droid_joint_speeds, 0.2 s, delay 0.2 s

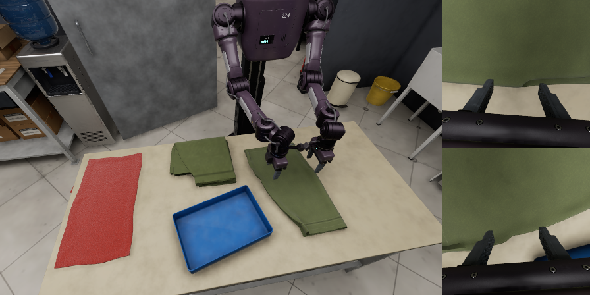R joints 36 -7 -5 58 -34 -95 -48, 604 -95 97, 0 0 -100, 100 0 0, 70. L joints 33 -7 -10 62 -4 -96 -73, 603 100 97, 0 0 -100, -100 0 0, 70. Torso joints 830. Base. Camera 1075 -408 867, -63 11 -77, 17 98 0

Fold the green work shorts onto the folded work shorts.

[0.01, 0.06, -0.12, -0.19, 0.06, 0.23, 0.00, 0.37, 0.00, 0.00, -0.02, -0.19, 0.00, 0.19, 0.02, 0.37, 0.000, 0.000, 0.000, 0.00]
